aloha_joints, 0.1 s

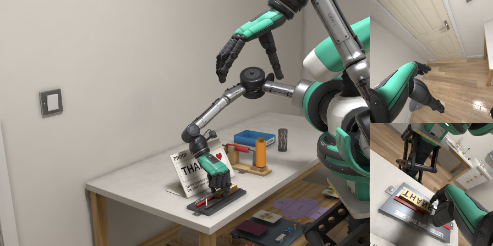R joints -67 145 53 87 145 -74 -111, 434 -131 38, -1 0 -100, -78 63 1, 19, tips 15 23 124, 15 70 126, 7 44 65, -10 42 57, -22 41 51. L joints 143 66 -72 91 94 -115 27, 379 356 511, 1 0 -100, -100 0 -1, 96, tips 15 12 123, 21 -106 124, 4 -106 125, -13 -107 122, -28 -104 102. Torso joints 246. Base. Camera 479 1275 652, 4 -97 -25, -100 -3 -4
[2.493, 1.156, -1.261, 1.595, 1.647, -2.013, 0.463, 1.00, 0.015, 0.012, 0.123, 0.021, -0.106, 0.124, 0.004, -0.106, 0.125, -0.013, -0.107, 0.122, -0.028, -0.104, 0.102, -1.163, 2.524, 0.924, 1.526, 2.527, -1.292, -1.939, 0.20, 0.015, 0.023, 0.124, 0.015, 0.070, 0.126, 0.007, 0.044, 0.065, -0.010, 0.042, 0.057, -0.022, 0.041, 0.051, 0.246, 0.000, 0.000, 0.000]

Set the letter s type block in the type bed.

[2.493, 1.156, -1.261, 1.595, 1.647, -2.013, 0.463, 1.00, 0.015, 0.012, 0.123, 0.021, -0.106, 0.124, 0.004, -0.106, 0.125, -0.013, -0.107, 0.122, -0.028, -0.104, 0.102, -1.163, 2.524, 0.924, 1.526, 2.527, -1.292, -1.939, 0.21, 0.015, 0.022, 0.124, 0.015, 0.071, 0.126, 0.007, 0.044, 0.071, -0.010, 0.041, 0.061, -0.021, 0.040, 0.056, 0.246, 0.000, 0.000, 0.000]
